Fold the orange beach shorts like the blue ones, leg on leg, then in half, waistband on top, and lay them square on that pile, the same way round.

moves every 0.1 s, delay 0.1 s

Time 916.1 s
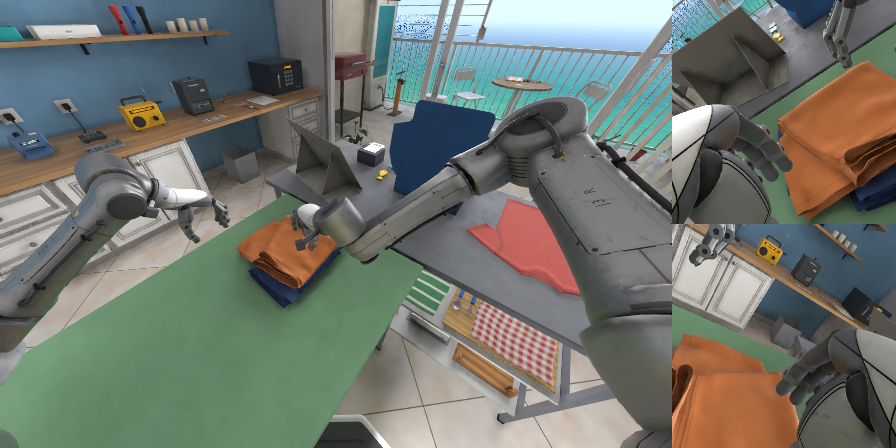C544 R476620361483597518447475581062t512512634i525590636m506590635r489591631e579538332 L414608355501600497445498416062t512488634i525410636m506410635r488409632e361597267

R493499495504488501500 L484498476500500501500e491499476
R493499496503489501500 L485498477
R494499496503490501500 L486499479500500500500
R494498497503491502500 L487498481501500500500
R495499497502492501500 L489499483
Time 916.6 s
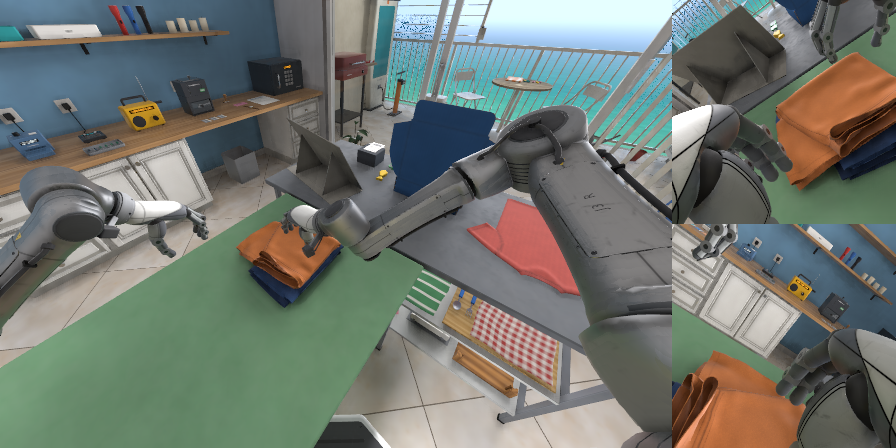C544 R471619359477595521431469566062t512512634i525590636m506590635r489591631e581541332 L405607343500600499445499416062t512488634i525410636m506410635r488409632e356595253

R496500497502493501500 L491499484
R498499498501495501500 L494499489
L498499495
R501499499
hold
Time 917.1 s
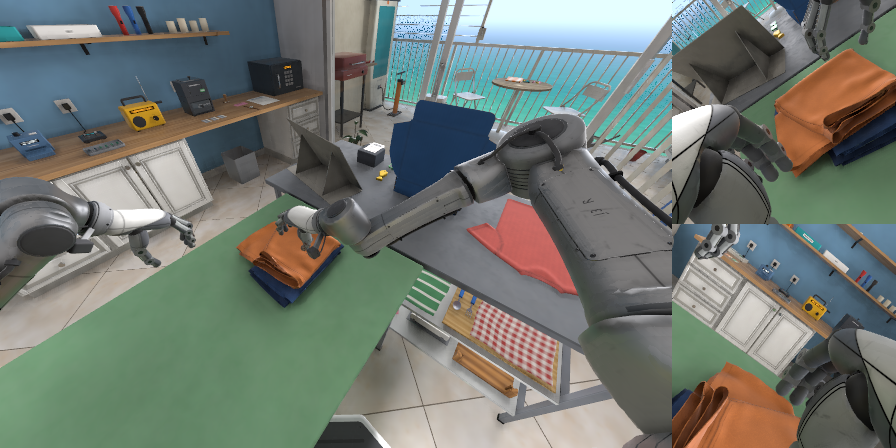C544 R469619358474594521425466557062t512512634i525590636m506590635r489591631e582544332 L401607337500600500446500416062t512488634i525410636m506410635r488409632e354595245

hold
hold
R504498501 L507501498502500499500t500497500i500502500m500502500r500502500
R507496503 L513504498504500498500t501495500i500505500m500505500r500505500
R510495504500501500500 L518506498505501497500t501495500m500505500
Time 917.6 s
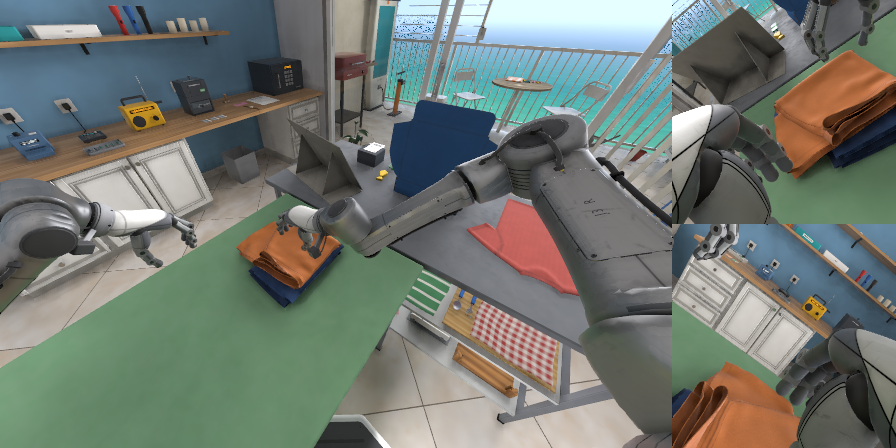C544 R470619359474594521425466558062t512512634i525590636m506590635r489591631e583544332 L403608337501600501446501416060t512487634i525411636m506411635r488410632e354596245

R511494504500501499500 L521507498506501497500t501496500i500505500m500505500r500505500
R512493506500501499500 L523509498506501496500t501496500i500505500m500505500r500505500
R513493506499501499500 L525511498507501495500
R515493507e507488496 L527511499508501495500t500497500m500501500
R516492508499502499500e507488496 L528512500508501495500t501490499i500506499m500503499
